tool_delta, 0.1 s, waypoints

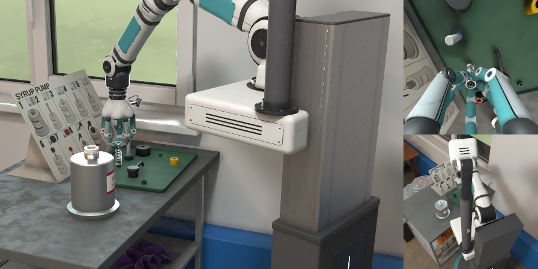R -253 607 1865, 0 100 0, 2 0 -100, 15, tips 0 -15 146, 14 -5 146, 9 13 147, -9 13 146, -15 -5 146. Base. Camera 692, 1 29 96, 100 -2 0

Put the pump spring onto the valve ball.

R500511458500500500485t500511494i486505492m491487491r508487492l514505492 B500500500
